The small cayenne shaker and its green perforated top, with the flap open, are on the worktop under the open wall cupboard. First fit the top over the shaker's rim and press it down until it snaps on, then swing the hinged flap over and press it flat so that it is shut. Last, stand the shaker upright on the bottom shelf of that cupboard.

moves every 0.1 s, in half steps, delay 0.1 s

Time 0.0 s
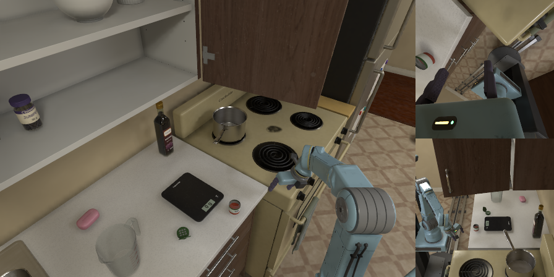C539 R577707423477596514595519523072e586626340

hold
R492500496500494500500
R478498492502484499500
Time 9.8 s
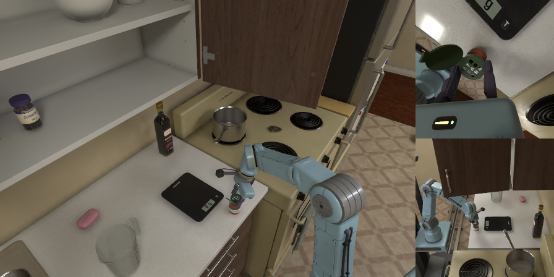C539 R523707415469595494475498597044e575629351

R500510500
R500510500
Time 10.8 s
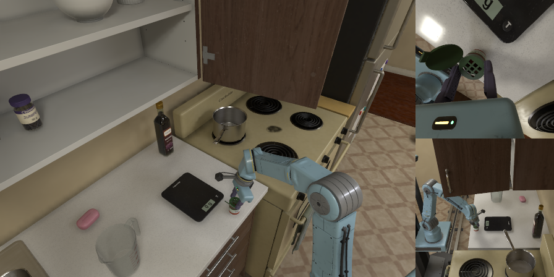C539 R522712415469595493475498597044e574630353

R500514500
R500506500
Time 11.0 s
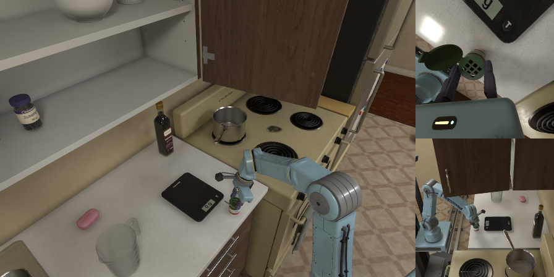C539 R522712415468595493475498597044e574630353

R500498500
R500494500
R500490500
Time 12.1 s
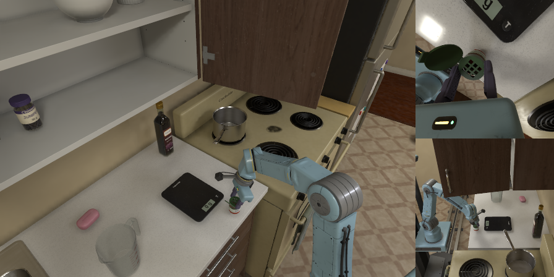C539 R522711415469595494475498597044e575629352

R500502500500500500510
R500500500500500500508
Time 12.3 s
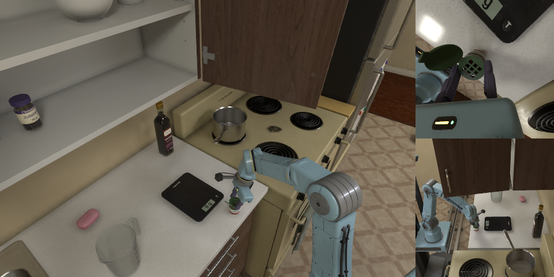C539 R522712415469595494475498597044e574630353

hold
hold
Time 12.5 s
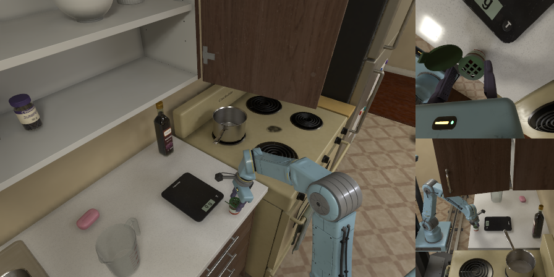C539 R522712415469595494475498597052e574630353

R500500500500500500510
R500498506
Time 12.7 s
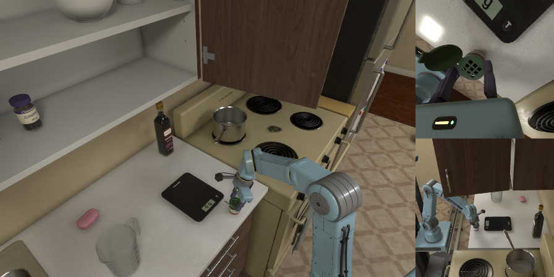C539 R522712415469595494475498597053e574630353

R498492510500500500516
R496468508504502499500
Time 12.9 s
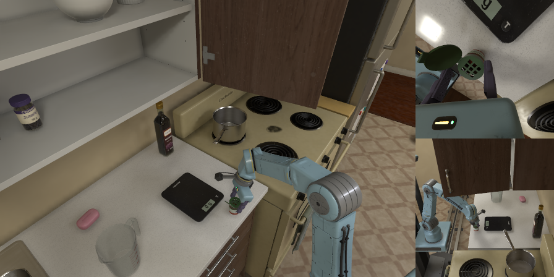C539 R522711416469595494475498597064e574630353

R496440498509504498500
R489426481518506493500
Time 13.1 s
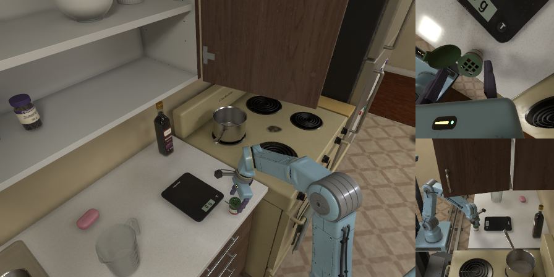C539 R522707416469595496476496597072e575630352

R482434466528510490500
R473460439531510490500
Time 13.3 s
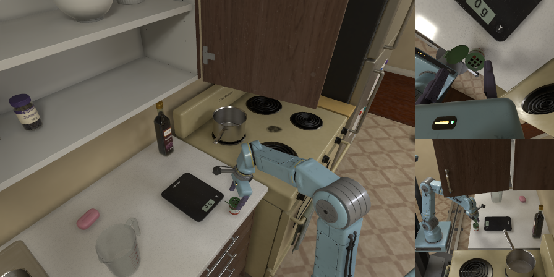C539 R520697413473596508479486597072e577627342

R466488419531510490500
R463508416528510490500
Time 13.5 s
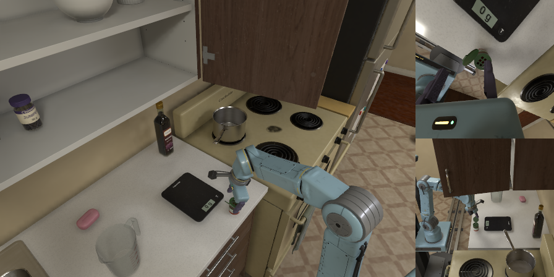C539 R516696404478595520482476595072e579626334

R471520428526510491500
R488534463518508493500
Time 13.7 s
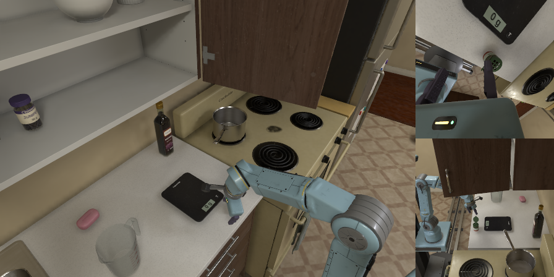C539 R513698396482594530484467593072e581626330

R502538493510504497500
R515520518504502499500
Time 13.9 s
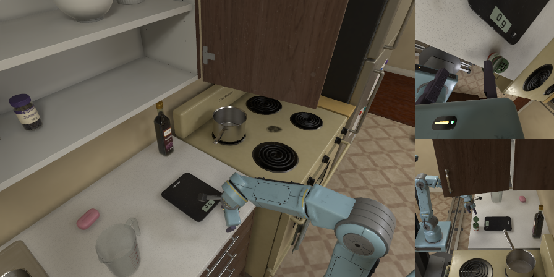C539 R513702395484593534485463592072e581626330

R522492526
R524482529
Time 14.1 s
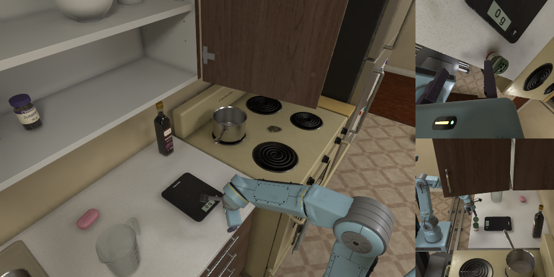C539 R515701398484592535485463592072e581626329

R526486531
R527494532494498502500
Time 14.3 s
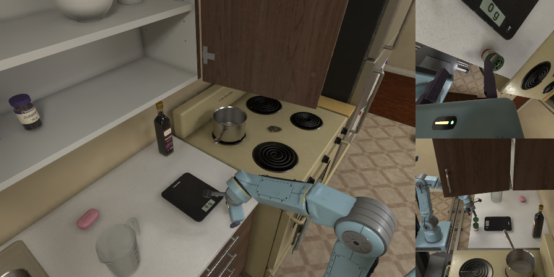C539 R518700401484592535485463592072e582626329

R526500531487496506500
R524510529478492511500
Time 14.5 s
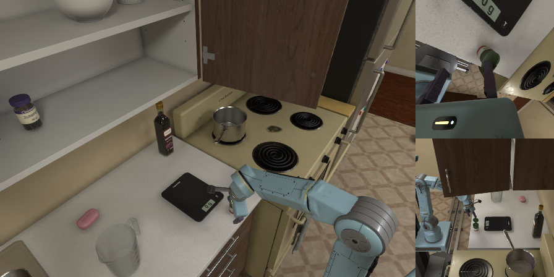C539 R520700404483593532485466593072e582626330

R521516525473490515500
R516524523472490516500
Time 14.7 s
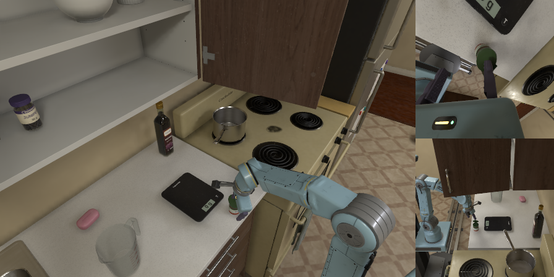C539 R523701407476595520483476595072e581626334

R511528517473488515500
R506528510476490515500
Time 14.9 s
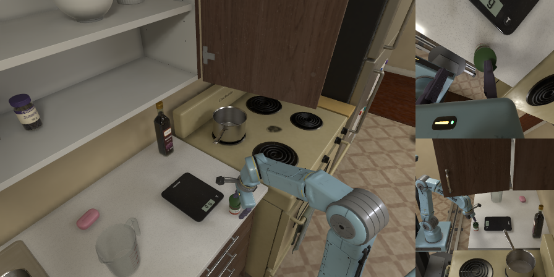C539 R524704409471595512481482597072e580626336

R502524506482492513500
R501520502488496507500
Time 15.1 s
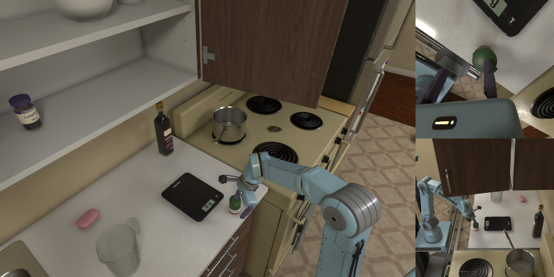C539 R525707410464593501478490597072e578627342

R500516500494498502500
R500508500
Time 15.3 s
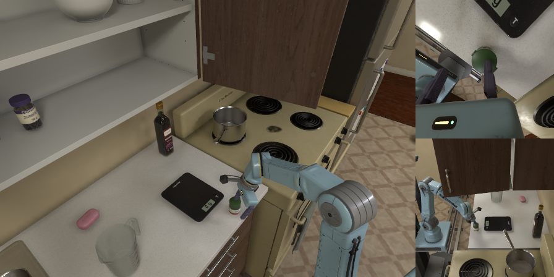C539 R525709410463593499478492597072e578627343

hold
hold
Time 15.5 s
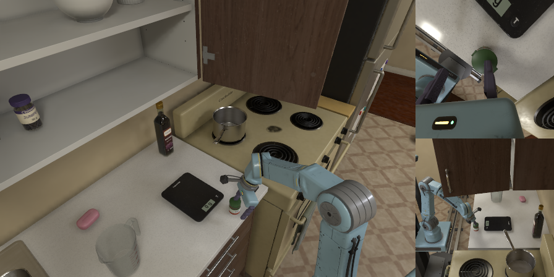C539 R525709410463593498477493597072e577627344

R497494500498502510500
R496484501495506522500
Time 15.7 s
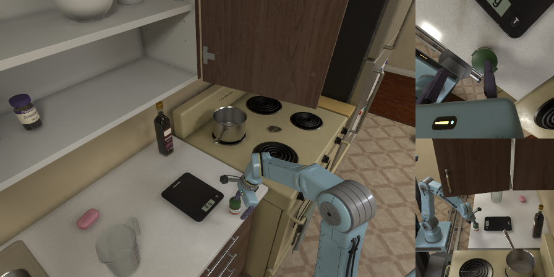C539 R525709410462593498477493597072e577627344

R495482504493508529500
R494488508493508532500
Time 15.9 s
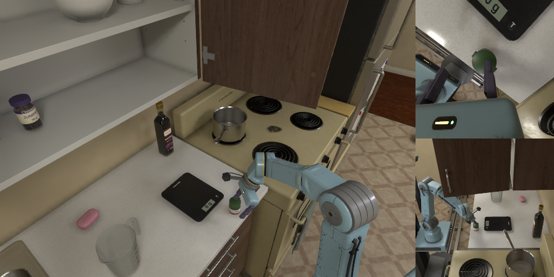C539 R524706410451587497482493598072e579627343

R495494512494508534500
R496498514494510534500
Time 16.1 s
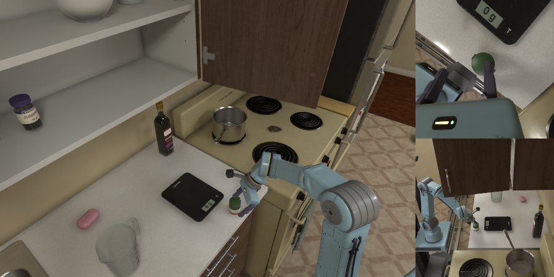C539 R523705412440580497486493599072e579627344

R494500515494510534500
R494500515494508534500
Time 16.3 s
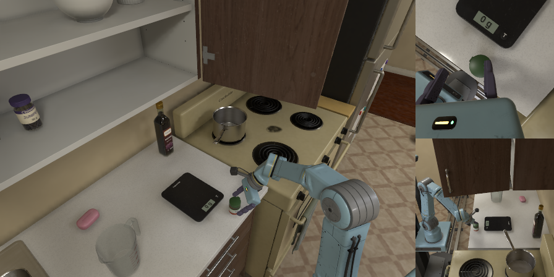C539 R523705413431572498491494599072e580628346

R495500512494508534500e509504529
R495500512493508535500e511506532
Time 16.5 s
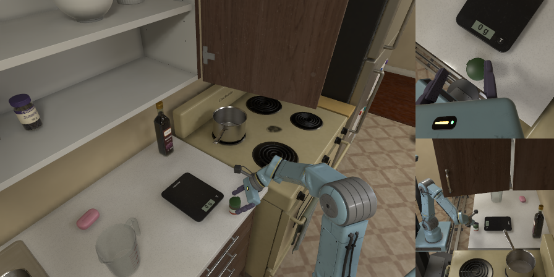C539 R522705414422563499494495600072e581628349

R497500515493508535500
R497498515494508534500
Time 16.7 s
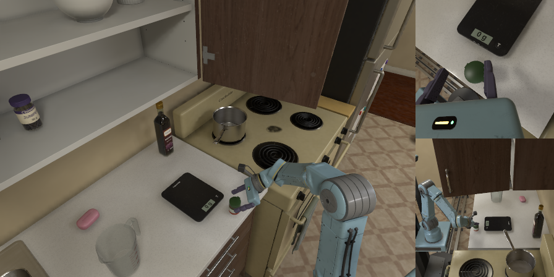C539 R522705416414552500498497600072e581629353

R496498514495508528500
R498498510497506521500
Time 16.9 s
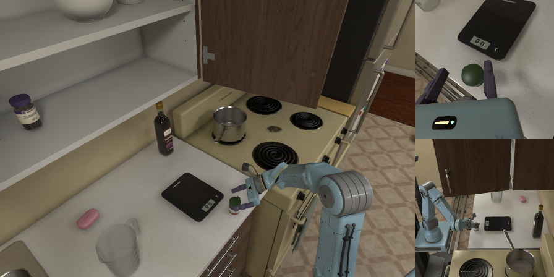C539 R521705418409542502502499600072e582630356

R500500506497502513500
hold
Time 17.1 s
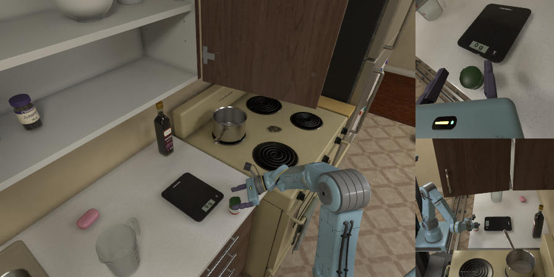C539 R521705418407538503503500600072e582631358

R499500498500500500500
R499500498
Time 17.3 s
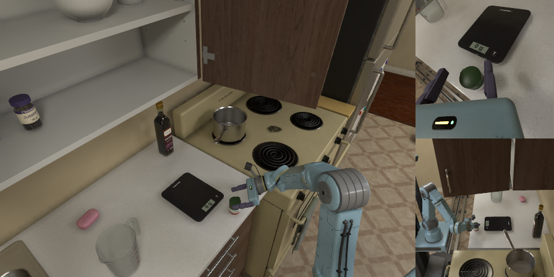C539 R521705418407537503503500600072e582631358

hold
hold
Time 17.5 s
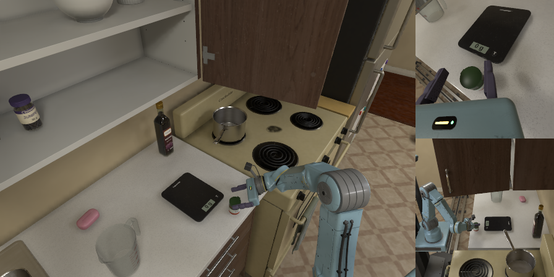C539 R521705418407537503503500600072e582630358

R499528498
R499554496500500500488
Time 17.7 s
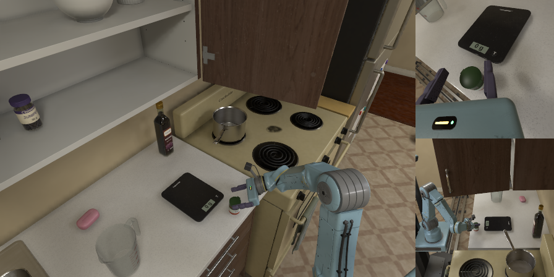C539 R521707418407537503503500600072e582631359

R498558491
R498544486500500500481
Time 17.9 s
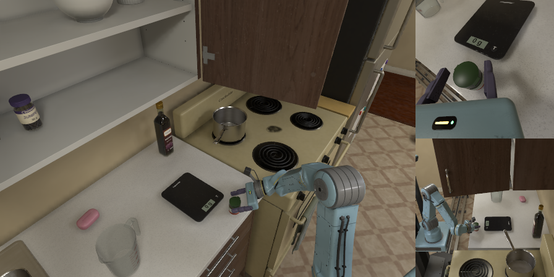C539 R521714417407537503503500600060e581633364

R498524486
R501510489
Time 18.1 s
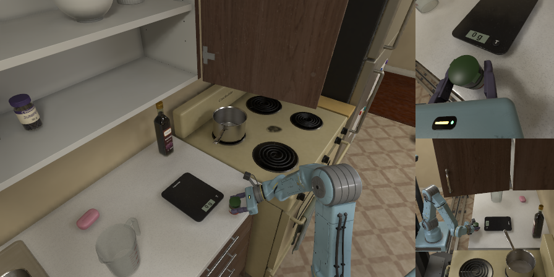C539 R521717416407537503503500600050e581633365

R500500494
hold
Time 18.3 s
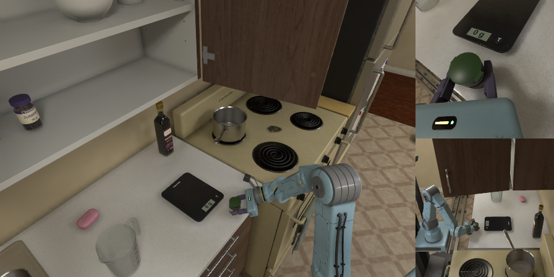C539 R521717415407537503503500600050e581633365

R500500500500500500478
hold
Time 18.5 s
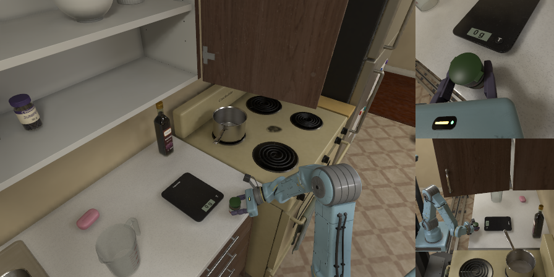C539 R521717415407538503503500600048e581633365

hold
hold
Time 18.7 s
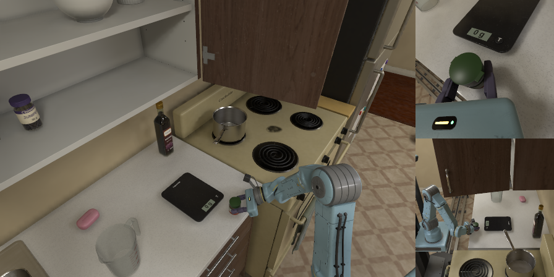C539 R521717415407537503503500600043e581633365

hold
hold
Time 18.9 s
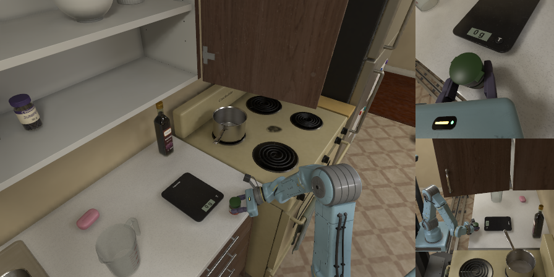C539 R521717415407538503503500600042e581633365

R500498500
R500490500e500490500
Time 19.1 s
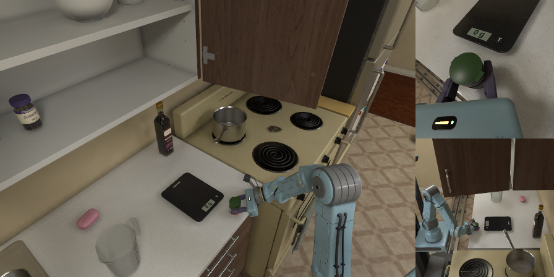C539 R521717415407538503503500600042e581633365

R500478500e501478502
R500468500e500468503
